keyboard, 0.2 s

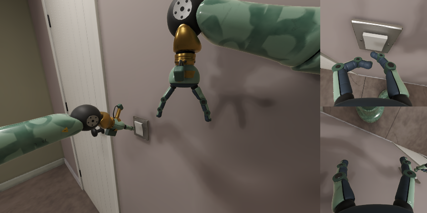R 45 78 231, 0 100 0, -97 0 25, 83, tips 0 -49 96, 0 49 97. L -106 191 410, 47 51 72, 84 -1 -54, 0, tips 0 0 97, 0 -7 72. Camera 1350, 0 25 97, 100 0 0

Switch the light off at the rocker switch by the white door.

L> d6 f1 w7 i3 e1 l1
